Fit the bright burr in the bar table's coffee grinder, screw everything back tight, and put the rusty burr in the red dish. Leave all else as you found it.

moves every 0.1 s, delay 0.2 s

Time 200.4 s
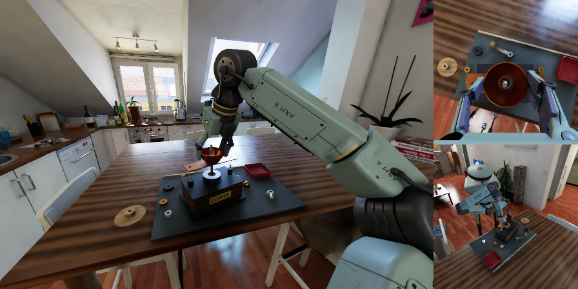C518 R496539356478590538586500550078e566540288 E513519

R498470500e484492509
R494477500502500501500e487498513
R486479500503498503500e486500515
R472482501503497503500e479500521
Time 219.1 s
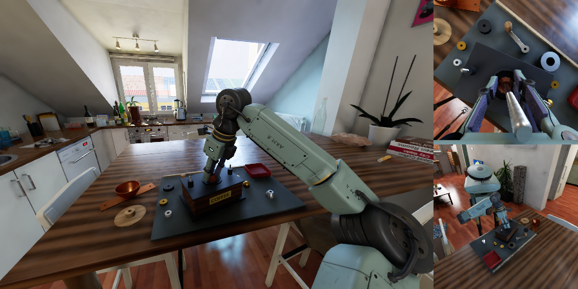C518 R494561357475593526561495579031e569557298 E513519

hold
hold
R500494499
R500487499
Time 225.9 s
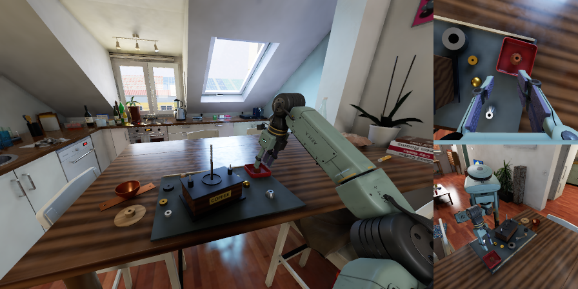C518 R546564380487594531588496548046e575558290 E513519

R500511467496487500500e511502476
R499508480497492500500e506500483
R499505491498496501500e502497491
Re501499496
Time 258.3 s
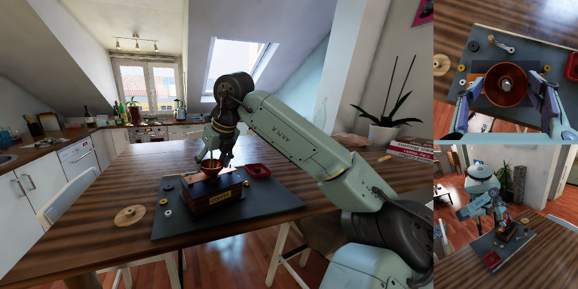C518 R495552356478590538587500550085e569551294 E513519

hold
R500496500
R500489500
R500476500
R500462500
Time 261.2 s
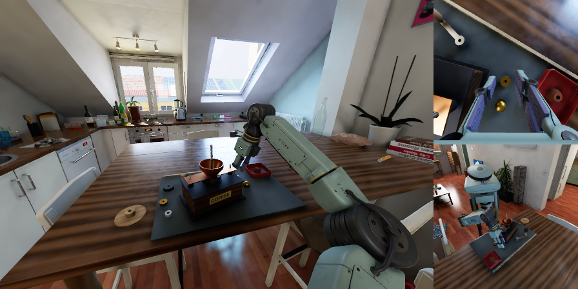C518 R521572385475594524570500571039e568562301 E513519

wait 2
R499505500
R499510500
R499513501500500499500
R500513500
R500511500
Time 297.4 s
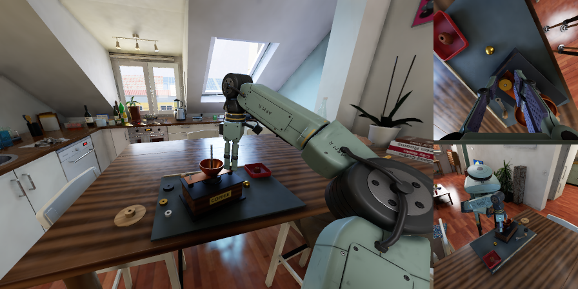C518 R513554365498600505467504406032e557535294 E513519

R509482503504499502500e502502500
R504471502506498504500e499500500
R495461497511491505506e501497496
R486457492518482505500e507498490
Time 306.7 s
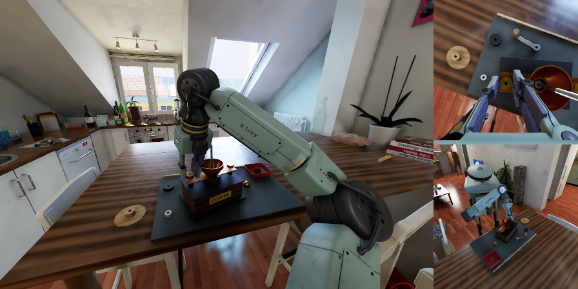C518 R479553347481594528583500556031e559549305 E513519

R500500501495500497500
R499499502490499493500
R497500503488491491500
R496500503489480490500e478486508
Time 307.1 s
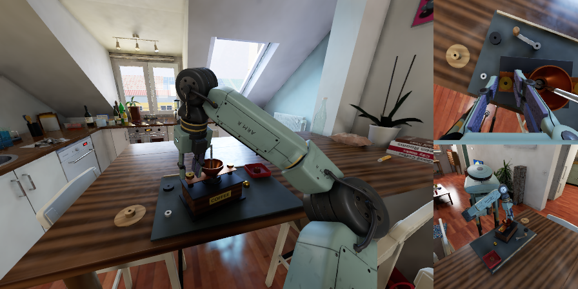C518 R479553347484596523583500556032e557549305 E513519

R496501503490465489500e479476498
R495501500492454489500e480469491
R495500497497448492500e487479493
R496500496500446497500e495493498
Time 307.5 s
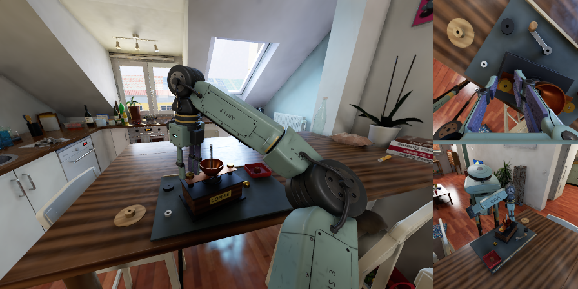C518 R477553348495600504555500583032e548541308 E513519

R499501495501446499500e501500499
R500501495501446500500e503501499
R501500495501446500500e504501498
R503500495500446499500e504501498
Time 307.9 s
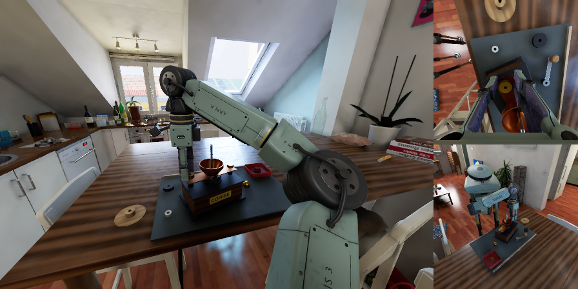C518 R476554347499600501480499598032e545536306 E513519

R505501496500447499500e505500497
R506501497501446500500e506500496
R506501499501446500500e505501497
R505500501501446499500e503501498
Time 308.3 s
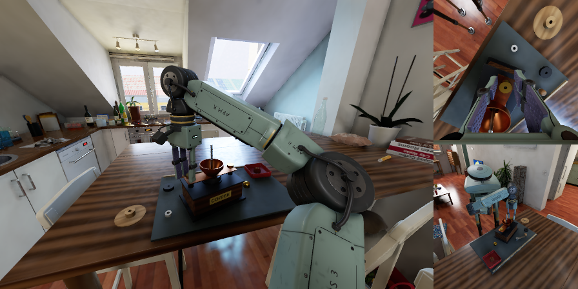C518 R478554345499600501416498554032e546537305 E513519

R504500503500446499500e501500499
R503500504500448499500e500500500
R502500503501459500500e500500500
R501500502501471500500e501500499
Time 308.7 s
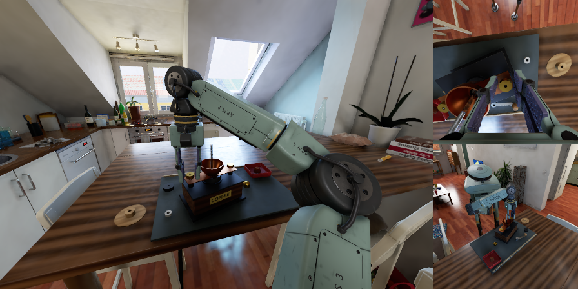C518 R480554345499600501402499478032e548537304 E513519

R501500500500486500500
R500500500
R500500500500499500500
hold
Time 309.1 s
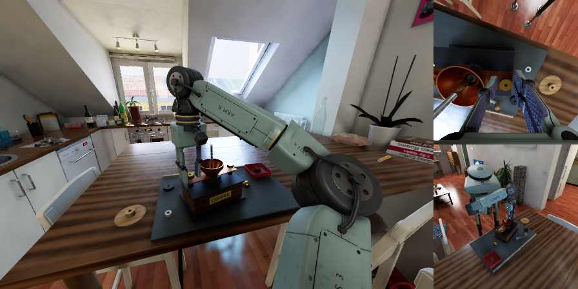C518 R480554346498600501416499445032e548537304 E513519

R500500500
R500500500500502500487
R499501500500510500500
R498500499500521500500
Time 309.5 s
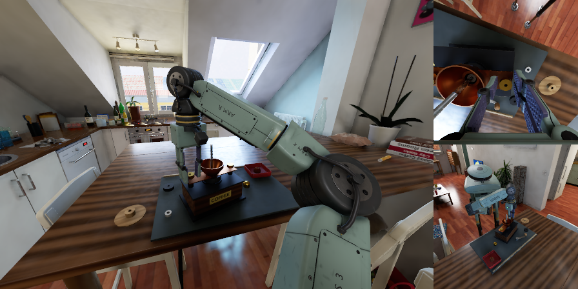C518 R480554346498600501417499445032e548537304 E513519

R498500499500537500500e499490493
R497500499499550500500e498495497
R497500500499555500500e497498501
R497500500499556501495e498500502
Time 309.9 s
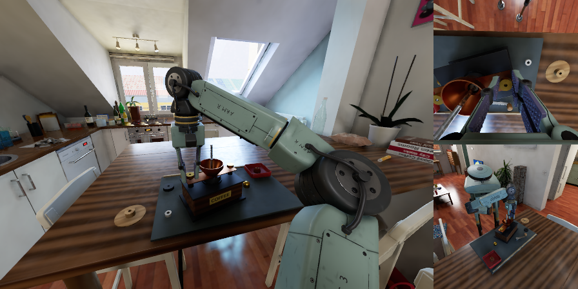C518 R479554346499600501402499483023e548535302 E513519

R497500501500558501500e498501502
R497500501499557501500e497501502
R498500502499557501500e498501502
R498500502500557501500e499500502
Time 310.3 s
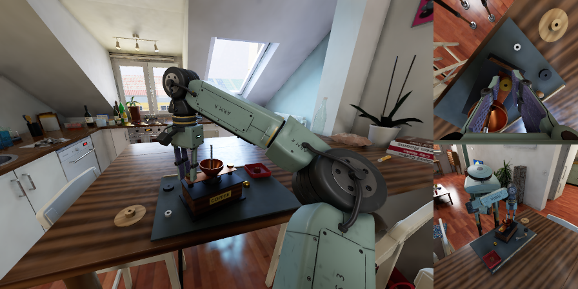C518 R478554346499600501421499561023e547534302 E513519

R499500502500556501500e499501502
R499500503499557501500e499501501
R500500503500557501500e499501501
R500500502500556501500e500501501
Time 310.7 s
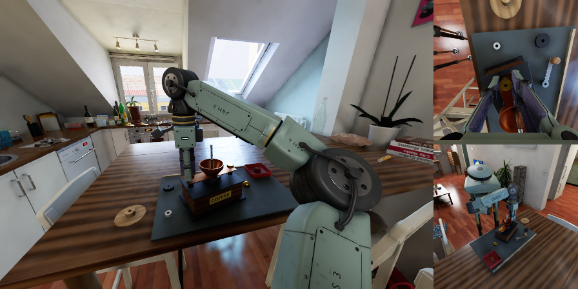C518 R478554347499600501493499600023e546534303 E513519

R501500502499557501500e500501501
R501500502500556501500e501500500
R501500501500544501500e502501500
R501500501500527501510
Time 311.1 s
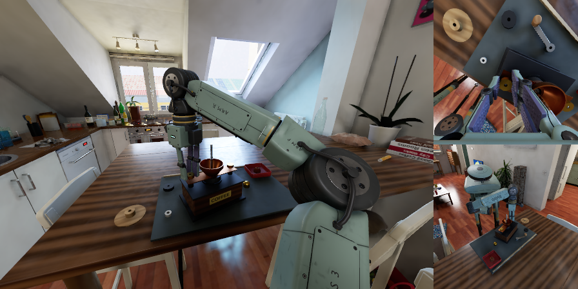C518 R478554348500600501569499572023e546534303 E513519

R500500500500506501509e501505503
R499500500500485501500
R497500500500464500500e498509509
R496500500500451500500e497503504
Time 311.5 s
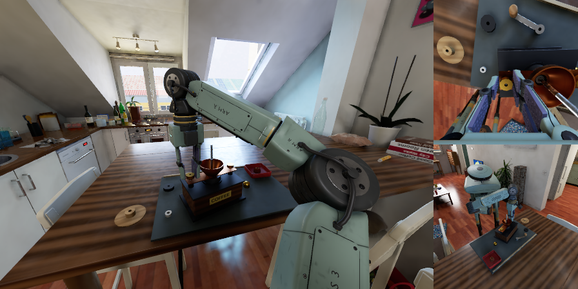C518 R478554348499600501586500551031e546534304 E513519

R495499498500444500500e497500502
R496500496501444499500e499500501
R497500495501444499500e500500500
R499500495500443499500e501500499
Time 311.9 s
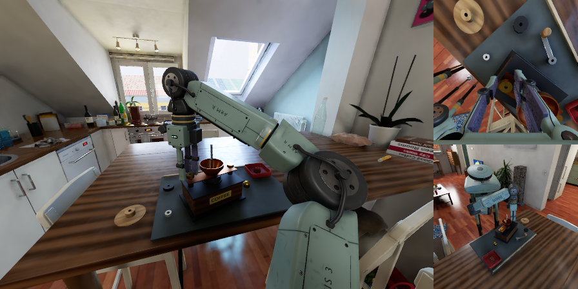C518 R477554348499600501532500595032e545537306 E513519

R501500494500443499500e503500498
R503500494501443500500e505500497
R504500496500443500500e505500497
R505500498500444499500e504500497
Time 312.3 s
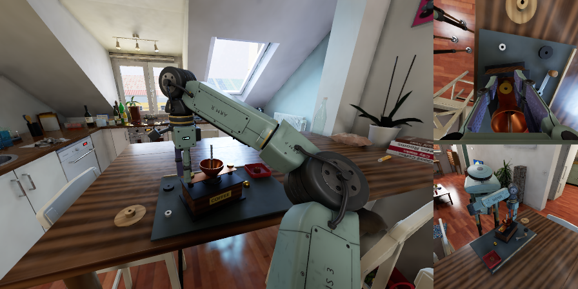C518 R476554345499600501450499587032e545537306 E513519

R505500499501443499500e504500497
R505500500501443499500e504500497
R504499503500443499500e502499498
R504500504500445499500e500499499
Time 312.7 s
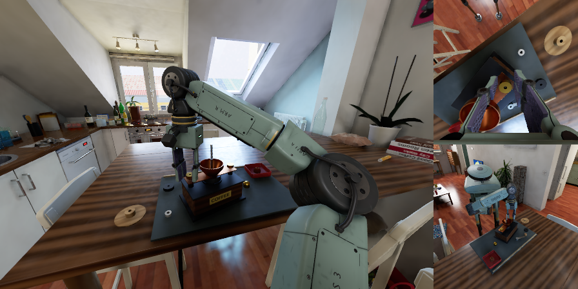C518 R478554344499600501402499522032e547537305 E513519

R502500503500457500500e500500499
R502500502500470500500e500500499
R501500501500485500500
hold
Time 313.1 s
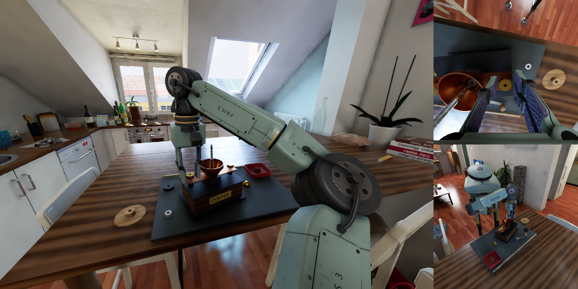C518 R480554346499600501412499453032e548537304 E513519

hold
hold
R499500499501510500486
R499500499501521500500
R498500499500537500500e500491493
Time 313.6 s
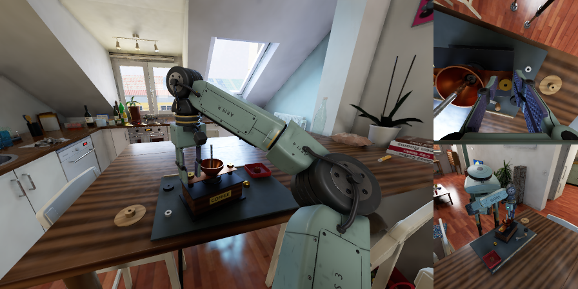C518 R480554346499600501416499446032e548537304 E513519

R497500499499549501500e499496498
R497500500499555501500e498499501
R497500500499557501500e498501502
R497500501500557501500e498501502
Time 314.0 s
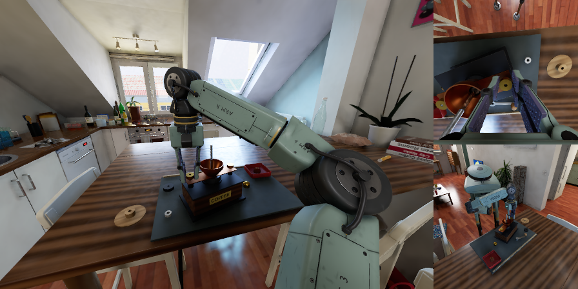C518 R479554346499600501400499493024e548534302 E513519

R497500501500557501500e499501502
R498500502500557502500e499501501
R498500502500557502500e500501501
R499500502500557502500e500501501
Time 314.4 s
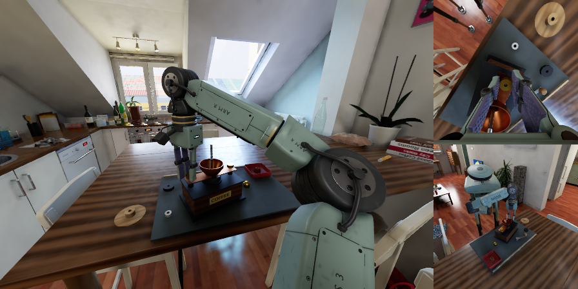C518 R478554346500600501428499569023e547534303 E513519

R499500502500556501500e500501501
R500500502500556501500e499501501
R501500502499557501500e499500501
R501500502499557501500e500500500
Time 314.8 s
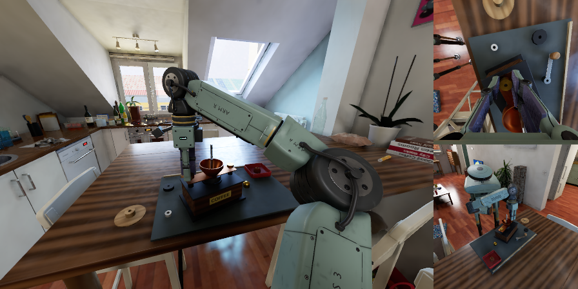C518 R478554347499600501502499600023e546534303 E513519

R501500501499554501500e501500500
R501500500500542501500e501501500
R501500500500527501510e501502501
R500500500499506501509
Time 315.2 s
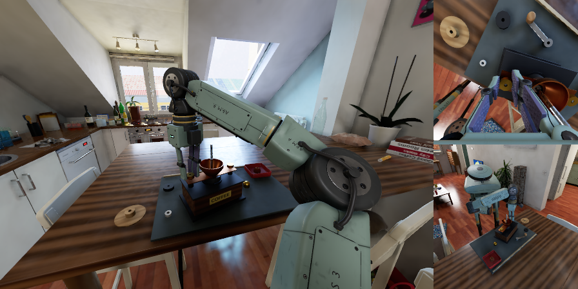C518 R478554348500600502576499565023e546534303 E513519

R499500499499485501500
R497500500500464500500e499508508
R496500500501450500500e497505506
R495500498501445499500e498502503
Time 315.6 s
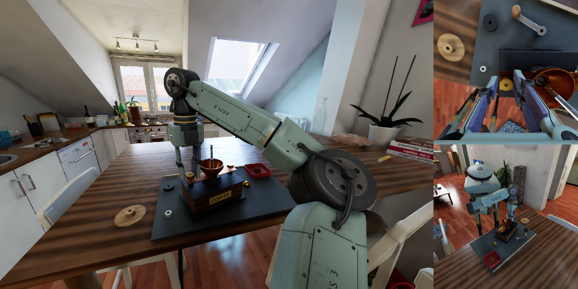C518 R478554348499600501583500555033e546536305 E513519

R496500496501444499500e498500501
R497500495500444499500e500499500
R499500494500443499500e501500499
R501500494500443499500e503500498
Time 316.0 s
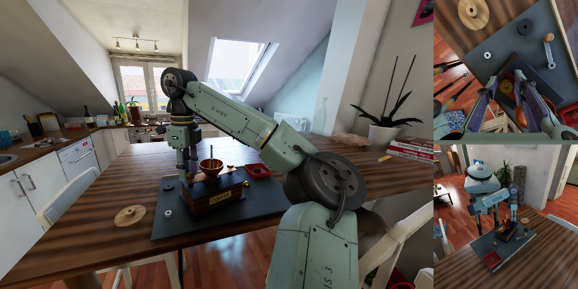C518 R476554347499600502521498598033e545537306 E513519

R503500494501442499500e504500497
R504499496501443499500e505500497
R505500498500444499500e504500497
R505500499500443499500e504500497
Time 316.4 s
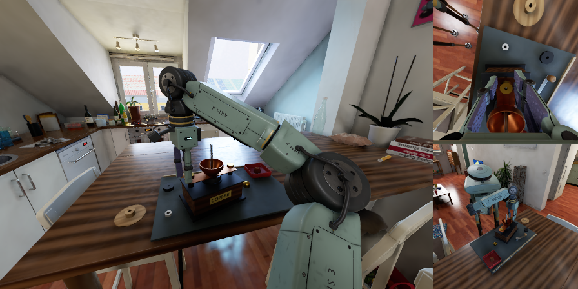C518 R477554345499600502441498581033e546537306 E513519

R505500501500443499500e503500497
R504500503500444499500e502499498
R503500504500446499500e501499499
R502500503501457500500e501500499
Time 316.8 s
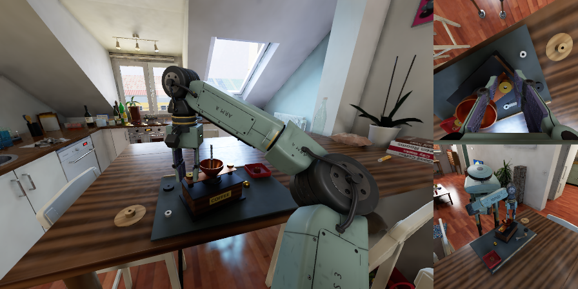C518 R479554344499600502401499511033e548537304 E513519

R502500501501471500500e501501499
R501500500500485499500
hold
R500500501500499500500
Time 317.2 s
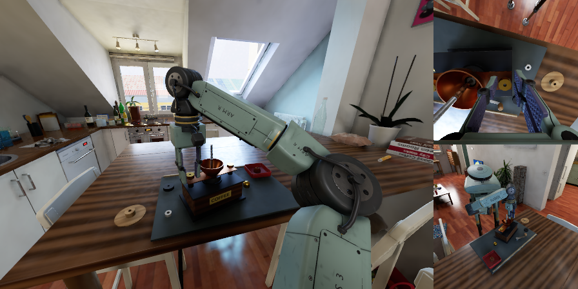C518 R480554346498600502414499449033e548537304 E513519

hold
R500500500
R499500499500502500486
R499500499500510500500
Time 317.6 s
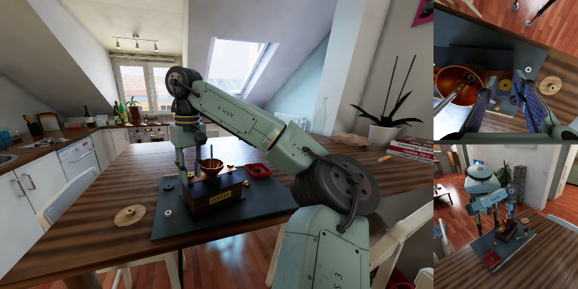C518 R480554346499600501416500445033e548537304 E513519

R500500500499521501500
R499500500499537501500e500490492
R497500499499550501500e499493496
R497500500499555501500e498498500
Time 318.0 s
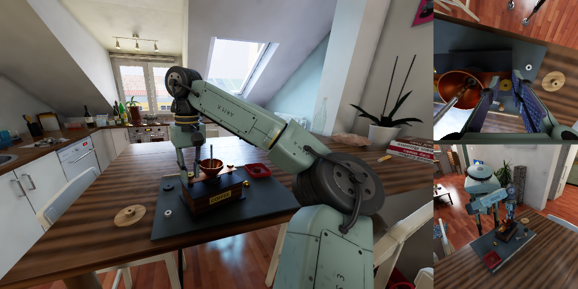C518 R480554346499600501409499458024e548536303 E513519

R497500500499555501500e497501502
R497500501499557501500e498501502
R497500502499558501500e498500502
R498500502499557501500e499501502
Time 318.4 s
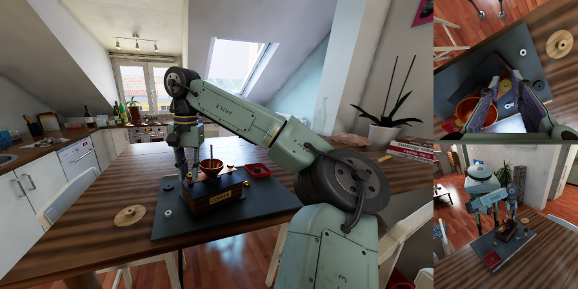C518 R479554346499600501406499533023e547534302 E513519

R498500502499558501500e498501502
R499500502499557501500e499501502
R499500502499556501500e499501502
R500500502499557501500e499501502
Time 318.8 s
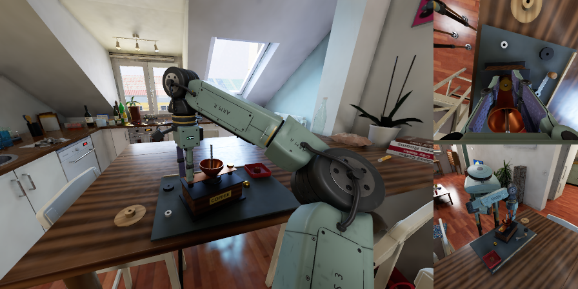C518 R478554346499600501463499593023e546534303 E513519

R501500502499556501500e499501501
R501500502499557501500e500501501
R501500501499555501500e500500500
R501500500499542501500e501500500
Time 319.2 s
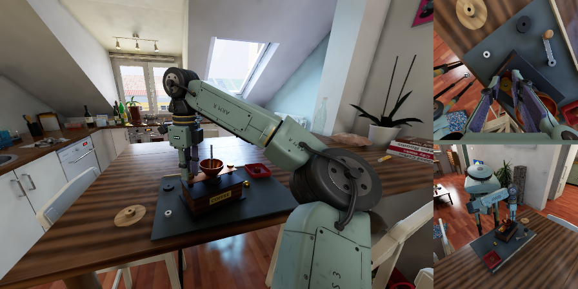C518 R478554348499600502543499590023e546534303 E513519

R501500500499528501510e501502501
R500500499499506501509
R498500499499485501500
R497500499499464501500e499510509
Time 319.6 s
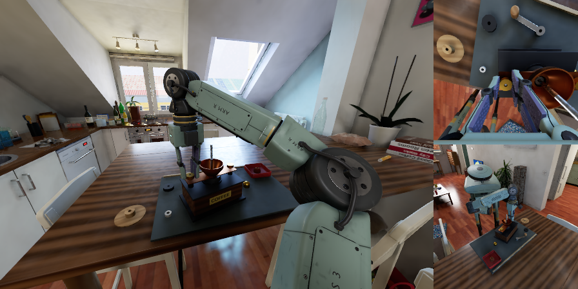C518 R478554348500600502588499547023e546534303 E513519

R495500499500450501500e498506507
R494500498500443500500e498502503
R496500496501444500500e499500501
R498500495501443500500e500501501
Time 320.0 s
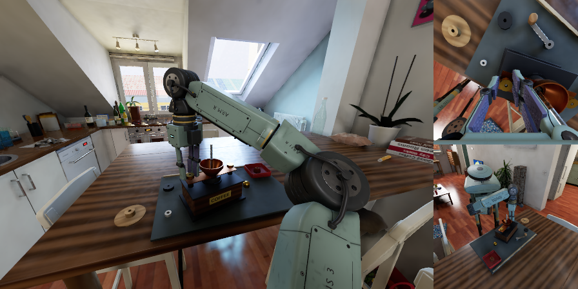C518 R477554348499600501559500581029e545537306 E513519

R499499495501444500500e501500500
R500500494500443499500e502499498
R502500494501443499500e503500497
R504500496501443499500e504501497
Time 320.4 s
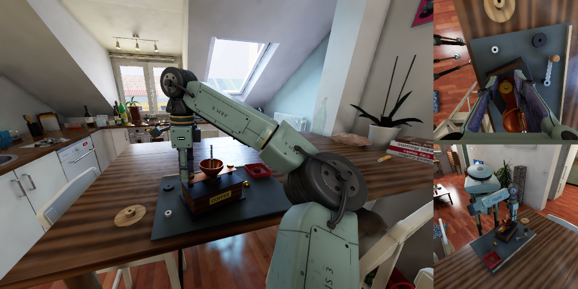C518 R476554346498600501480498598032e545537306 E513519

R506500498501443499500e505500497
R506500499500443499500e504499497
R505500501500444500500e503500498
R504500503501444500500e502500498
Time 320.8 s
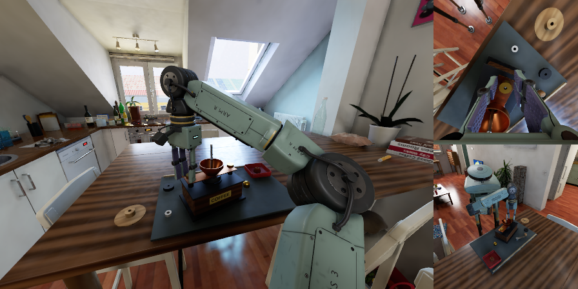C518 R477554344499600501414498550032e547537305 E513519

R503500504501446499500e501499499
R502500502501456499500e500499500
R501500501500471500500e500500500
R501500501500485500500
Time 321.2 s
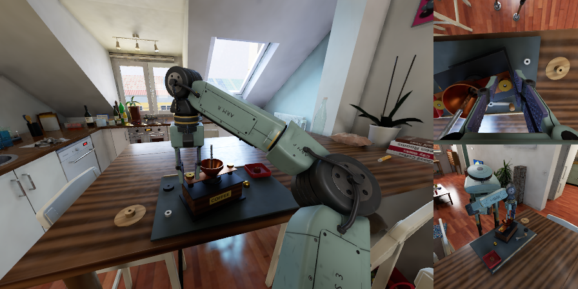C518 R479554345498600501404499471032e548537304 E513519

hold
hold
R500500500500510500487
R500500500500522500500
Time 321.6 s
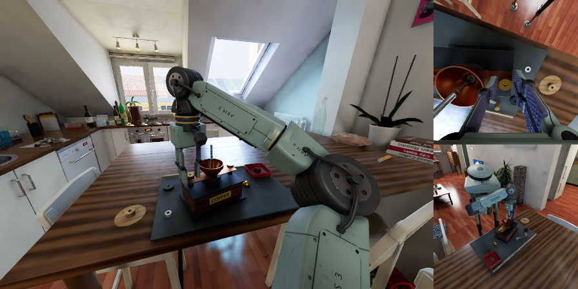C518 R480554346498600501416499446032e548537304 E513519

R499500499500537500500e500490491
R497500499499549500500e499494495
R497500500499555501500e498498500
R497500500499557501500e498501502
